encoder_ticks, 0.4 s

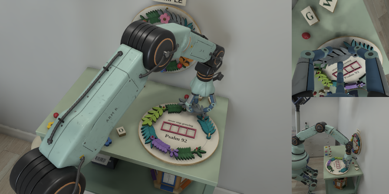R joints 25 45 70 5 57 131, 542 -266 57, 0 0 -100, -93 -36 0, 46, tips 0 -32 146, 27 16 146, -27 15 146. Torso joints 231. Base. Camera -280 -272 812, 72 19 -67, 29 -96 4
2335,2558,2839,2102,2695,3540,46,0,-32,146,27,16,146,-27,15,146,231,0,0,2048

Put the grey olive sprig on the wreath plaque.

2334,2558,2841,2102,2691,3540,31,0,-27,144,19,12,143,-19,11,143,231,0,0,2048
